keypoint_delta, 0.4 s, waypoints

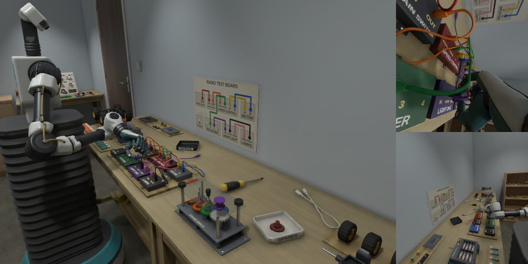R -276 458 1060, 12 68 -72, 99 -6 11, 0, tips 18 35 106, 25 55 107, 7 46 62, -10 43 56, -22 42 51. Base. Camera 533, -1 31 95, 100 3 0

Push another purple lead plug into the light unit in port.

R509486506505501500496501499t505512494i496491494m500500500r500500500l500500500 B500500500
